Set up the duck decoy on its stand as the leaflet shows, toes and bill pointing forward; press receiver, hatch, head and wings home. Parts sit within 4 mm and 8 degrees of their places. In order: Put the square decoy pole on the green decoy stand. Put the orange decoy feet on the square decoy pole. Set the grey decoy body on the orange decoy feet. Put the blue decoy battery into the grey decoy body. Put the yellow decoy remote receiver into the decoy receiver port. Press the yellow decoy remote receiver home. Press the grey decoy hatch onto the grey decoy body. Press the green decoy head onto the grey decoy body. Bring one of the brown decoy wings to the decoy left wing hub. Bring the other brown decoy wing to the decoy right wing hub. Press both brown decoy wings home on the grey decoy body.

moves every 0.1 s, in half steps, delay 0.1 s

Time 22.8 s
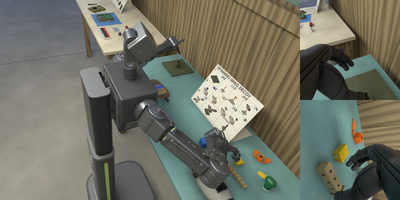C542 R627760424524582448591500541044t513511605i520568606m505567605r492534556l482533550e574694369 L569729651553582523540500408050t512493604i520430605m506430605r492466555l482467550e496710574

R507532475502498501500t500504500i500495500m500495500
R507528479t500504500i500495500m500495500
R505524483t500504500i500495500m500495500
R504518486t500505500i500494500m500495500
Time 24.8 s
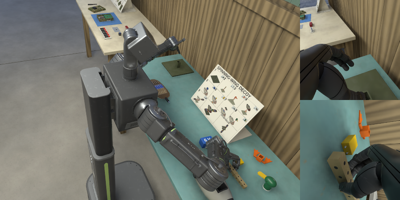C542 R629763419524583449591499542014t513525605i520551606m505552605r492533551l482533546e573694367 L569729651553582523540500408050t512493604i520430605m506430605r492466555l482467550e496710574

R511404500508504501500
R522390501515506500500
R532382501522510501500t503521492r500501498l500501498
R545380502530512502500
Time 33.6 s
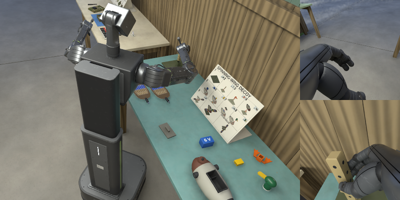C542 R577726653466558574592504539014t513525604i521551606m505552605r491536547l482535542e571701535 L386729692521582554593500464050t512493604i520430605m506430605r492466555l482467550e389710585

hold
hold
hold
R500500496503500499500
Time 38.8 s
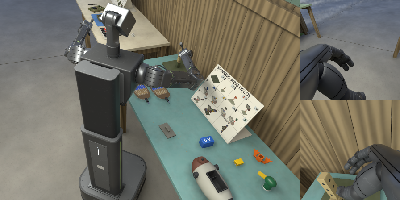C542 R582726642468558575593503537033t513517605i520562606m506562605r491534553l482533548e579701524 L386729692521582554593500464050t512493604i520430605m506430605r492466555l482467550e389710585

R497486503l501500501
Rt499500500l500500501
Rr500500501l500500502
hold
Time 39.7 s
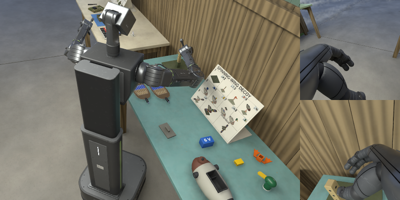C542 R581720643468558575593503537033t512517605i520562606m506562605r491534556l482533550e579697525 L386726692521582554593500464050t512493604i520430605m506430605r492466555l482467550e389706586

R501438498e498448506 L500438496e503446503
R501438498e498448506 L501438498e505446504
R499444497e498450506 L501444498e505448504
R499450497e498452504 L501450498e505450504
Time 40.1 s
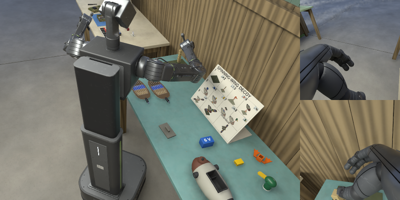C542 R581710643468558575593503537033t512517605i520562606m506562605r491534556l482533550e579688525 L386715692521582554593500464050t512493604i520430605m506430605r492466555l482467550e389697586

R499454497e498454504 L500454496e504452502
R499452497e497452503 L500452496e504450502
R500448496e497450503 L500448496e506448502
R502446496e498446504 L501444498e505444504
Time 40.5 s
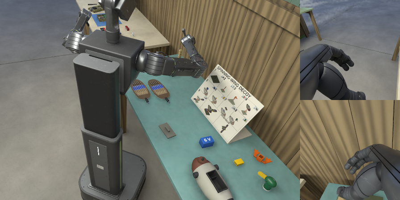C542 R581701643468558575593503537033t512517605i520562606m506562605r491534556l482533550e579679525 L386707692521582554593500464050t512493604i520430605m506430605r492466555l482467550e389688586

R502450496e498450506 L501448498e505448504
R501456498e496454505 L499456497e506452502
R499468497e494462504 L500468496e506460501
Le504476500
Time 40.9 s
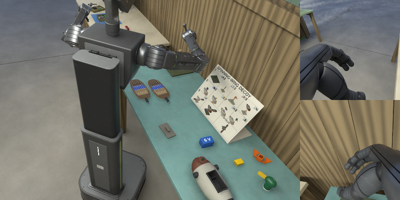C542 R581693643468558575593503537033t512517605i520562606m506562605r491534556l482533550e579670525 L386699692521582554593500464050t512493604i520430605m506430605r492466555l482467550e389679585

hold
L501498498
hold
hold
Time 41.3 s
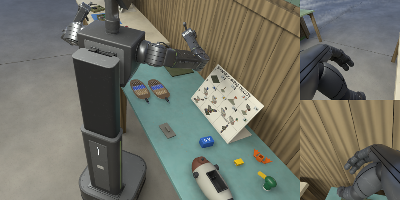C542 R581693643468558575593503537033t512517605i520562606m506562605r491534556l482533550e579670525 L386698692521582554593500464050t512493604i520430605m506430605r492466555l482467550e389678585

hold
B498498500
B491491498
B481481496
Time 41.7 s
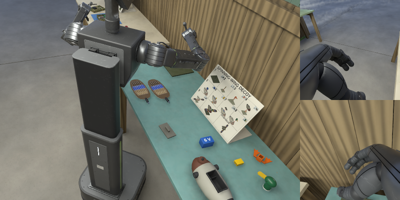C542 R582693641468558575593502537033t512517605i520562606m506562605r491534556l482533550e580670522 L386699691521582553593500464050t512493604i520430605m506430605r492466555l482467550e390678583

B473473495
B471472495
B477478496
B489489498
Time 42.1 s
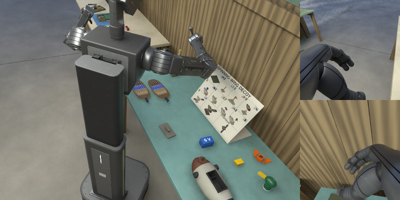C542 R592692622469557576593503536033t512517605i520562606m506562605r491534556l482533550e587670506 L397696675521581554593501463050t512493604i520430605m506430605r492466555l482467550e398679570

hold
hold
hold
hold
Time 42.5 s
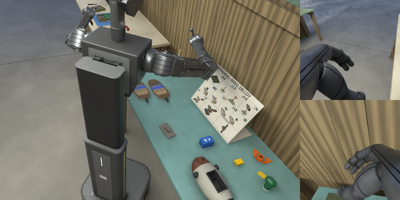C542 R591693625469558575593503536033t512517605i520562606m506562605r491534556l482533550e587670506 L396699678522582553593500463050t512493604i520430605m506430605r492466555l482467550e399678570

hold
hold
hold
hold
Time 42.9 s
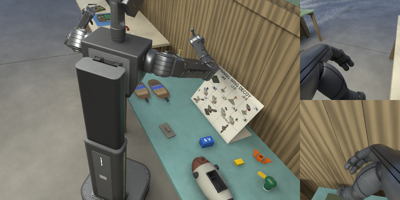C542 R592692623469558576593503536033t512517605i520562606m506562605r491534556l482533550e587670506 L397697676522582554593500463050t512493604i520430605m506430605r492466555l482467550e399678570

hold
hold
hold
R508498471t500499500i500501500m500502500
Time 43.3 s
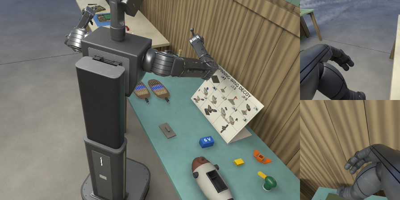C542 R591692624469558576593503536033t512517605i520562606m506562605r491534556l482533550e587670506 L397698677522582553593500463050t512493604i520430605m506430605r492466555l482467550e398678570

R515500450500502500500t500493500i500507500m500507500
R523500423497504501500t500488500i500512500m500513500
R527498403495508502500
R526498385492512503500
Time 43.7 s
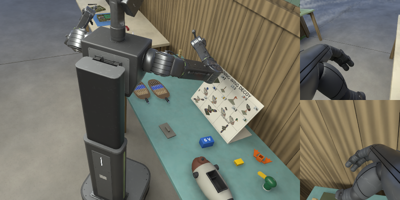C542 R596693609472559576595504532055t512506605i520573606m506574605r491534556l482533550e592670495 L397698677522582553593500463050t512493604i520430605m506430605r492466555l482467550e398678570

R523500372490514502500e537474400
R520500369488518503500
R518502368486518503500
R516502367486520503500
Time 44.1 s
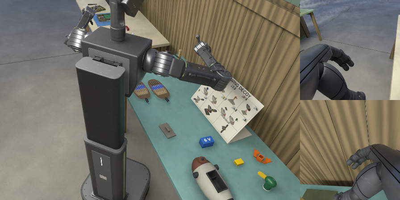C542 R599693589479563574597507522057t512504605i520574606m506575605r491534556l482533550e598664476 L397698676522582553593500463050t512493604i520430605m506430605r492466555l482467550e398678570

R516502367486518503500
R514504367486518503500
R515504369488518503500
R516506367488518503500
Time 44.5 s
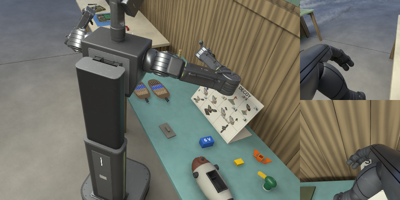C542 R603694565487569571599509510058t512504605i520574606m506575605r491534556l482533550e600654457 L397698676522582553593500463050t512493604i520430605m506430605r492466555l482467550e399678570

R518506368486518503500
R520508369485518504500
R522508370485518504500
R524510369488518503500e461416429
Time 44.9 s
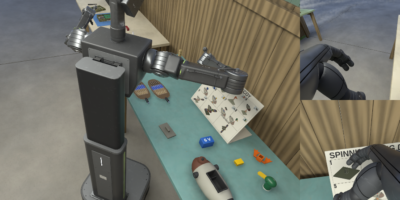C542 R607695541493574567599511498058t512504605i520574606m506575605r491534556l482533550e596637442 L397698676522582553593500463050t512493604i520430605m506430605r492466555l482467550e399678570

R528510370488518503500e455420433
R532512370488518503500
R534514371488518503500
R540516373488518503500
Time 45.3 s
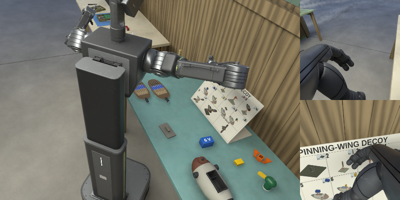C542 R613698518499579562598512486058t512504605i520574606m506575605r491534556l482533550e587623430 L397698676522582553593500463050t512493604i520430605m506430605r492466555l482467550e399678570

R543518377486520503500
R546520378486520503500e460464467
R550522380486520503500e464478467
R555524382488520503500
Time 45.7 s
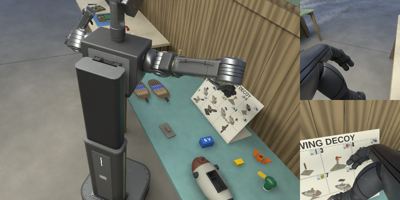C542 R621702496505583555596512473058t512504605i520574606m506575605r491534556l482533550e579616423 L397698676522582553593500463050t512493604i520430605m506430605r492466555l482467550e399678570

R560528387486520503500
R563530390486520503500
R566532393486520503500
R571536398486520503500
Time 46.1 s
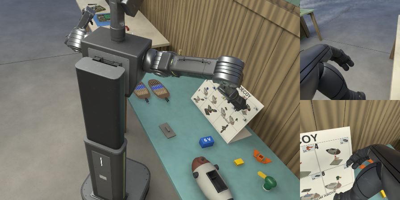C542 R633707476509588547591512461058t512504605i520574606m506575605r491534556l482533550e577614421 L397698676522582553593500463050t512493604i520430605m506430605r492466555l482467550e399678570

R573540401486520503500
R576544405486522503500
R578550410484522502500
R578556416484524502500
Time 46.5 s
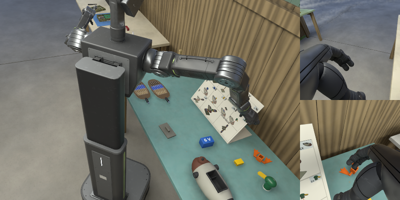C542 R647716458513591539585510449058t512504605i520574606m506575605r491534556l482533550e582617425 L397698676522582553593500463050t512493604i520430605m506430605r492466555l482467550e399678570

R578562421484524502500
R578570427482526501500
R574578434482526501500
R568588444482524501500
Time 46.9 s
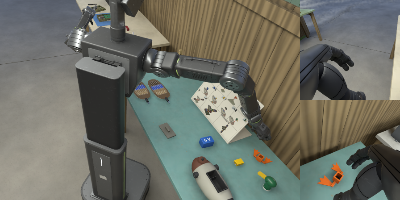C542 R662728444516595527576506436058t512504605i520574606m506575605r491534556l482533550e591628433 L397698676522582553593500463050t512493604i520430605m506430605r492466555l482467550e399678570

R557596455484522502500
R542596468488518502500
R528590480492512499500
R516572489
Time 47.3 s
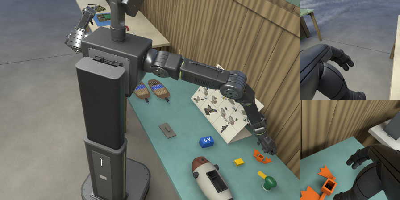C542 R671745437517597518569502427058t512504605i520574606m506575605r491534556l482533550e597647443 L397698676521582553593500463050t512493604i520430605m506430605r492466555l482467550e399678570

R506554496496504498500
R501534498
R500518500
R498508499
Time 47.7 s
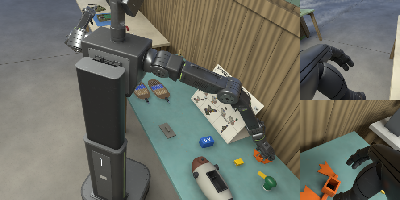C542 R672753437518597517568500426058t512504605i520574606m506575605r491534556l482533550e597656446 L397698676522582553593500463050t512493604i520430605m506430605r492466555l482467550e399678570

R498502499
hold
hold
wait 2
R496498500
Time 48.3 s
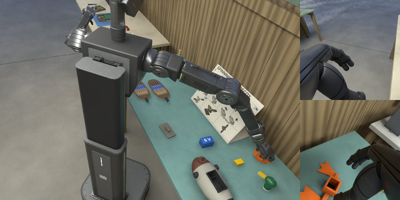C542 R672753437518597516568500426058t512504605i520574606m506575605r491534556l482533550e597657447 L397698676521582553593500463050t512493604i520430605m506430605r492466555l482467550e399678570

R495498502
hold
hold
hold
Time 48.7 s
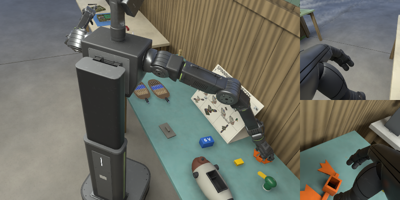C542 R672753437518597516568500426058t512504605i520574606m506575605r491534556l482533550e597656446 L397698676521582553593500463050t512493604i520430605m506430605r492466555l482467550e399678570

R501512503t500502500i500499500m500497500
R504524506t500504500i500497500m500495500
R505534509
R508534508t500503500i500497500m500495500
R506532507t500503500i500496500m500495500
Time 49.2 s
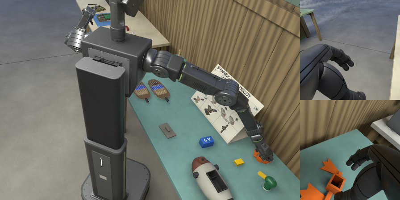C542 R673758438518597516568500426051t512508605i520571606m506570605r491534556l482533550e596664450 L397698676522582553593500463050t512493604i520430605m506430605r492466555l482467550e399678570

R505528504t500503500m500495500
R503522503t500504500i500496500m500495500
R502516501t500504500i500495500m500495500
R500508500t500504500i500494500m500495500
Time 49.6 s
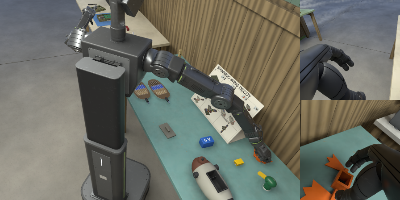C542 R674763439518597517568500426042t512511605i520567606m506564605r491534556l482533550e594671452 L397698676522582553593500463050t512493604i520430605m506430605r492466555l482467550e399678570

Rt500504500i500494500m500495500
Rt500504500i500493500m500495500
Rt500505500i500493500m500495500
Rt500505500i500493500m500495500
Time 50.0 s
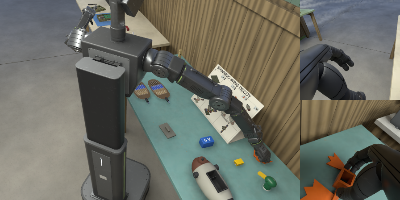C542 R674764439518597516568500426030t512516605i520559606m506558605r491534556l482533550e594672453 L397698676521582553593500463050t512493604i520430605m506430605r492466555l482467550e399678570

Rt500505500i500493500m500495500
Rt500502499i499497499m500499499
Rt501510498i499495498m499497498r500500499l501500499
Rt502519495i498492497m499494497r500500497l501500498
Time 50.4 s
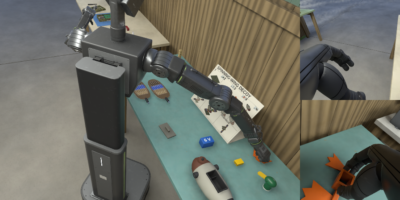C542 R674764439518597516568500426025t512518605i520555606m505555605r491534555l482533550e594672453 L397698676521582553593500463050t512493604i520430605m506430605r492466555l482467550e399678570

Rt502523493i498489496m499491496
Rm500491497l501500498
R498494499m500490497r500500498l500500498
R500476500t502521494i499488497r500500498
R500452500500498500500r500500498l500500498
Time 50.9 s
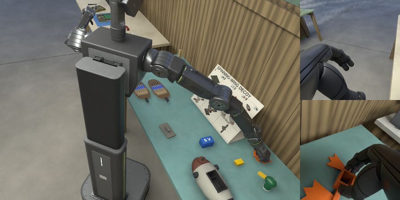C542 R674763439518597516568500426023t512520604i519555605m505555605r492534552l482533547e594671452 L397698676521582553593500463050t512493604i520430605m506430605r492466555l482467550e399678570

R502424501500496500500
R504406506502492501500m499490496r500500498l500501498
R510390513502488501500
R517382521502482501500
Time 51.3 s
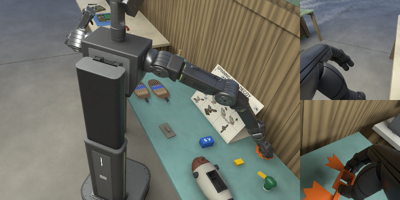C542 R675750440517597517570500428023t512520604i520555606m505555605r492533550l482534545e597654446 L397698676521582553593500463050t512493604i520430605m506430605r492466555l482467550e399678570

R526378526500476500500i498488496r500501498l500501498
R531380533500470500500
R535384539502468501500
R537386545502468501500
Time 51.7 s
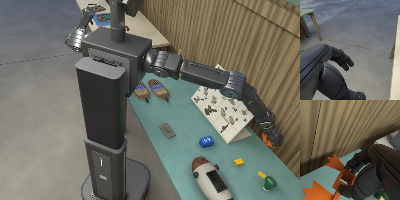C542 R680729446515597519580500440023t512519604i520555606m505555605r492534548l482535543e596640440 L397698676521582553593500463050t512493604i520430605m506430605r492466555l482467550e399678570

R535388550503466499500r500501499
R533390554503464499500
R525390557503462499500
R518392560500460500500
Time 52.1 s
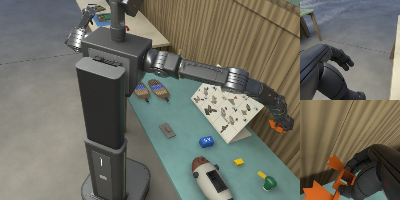C542 R687709455510597522591500458023t512519604i520555606m505555605r492535547l482535543e594635438 L397698676521582553593500463050t512493604i520430605m506430605r492466555l482467550e399678570

R500396559500458500500
R482404556501458498500
R461416550503456499500
R441426544503456499500
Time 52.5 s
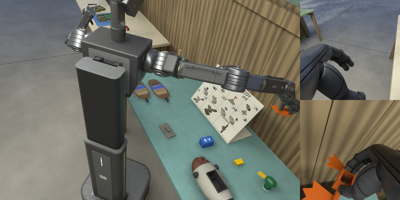C542 R687691466504597524598500482023t512519604i520555606m505555605r492535547l482535543e592630434 L397698676521582553593500463050t512493604i520430605m506430605r492466555l482467550e399678570

R425440537502456501500
R416454533502456501500
R414470528500458500500
R415484526499458502500
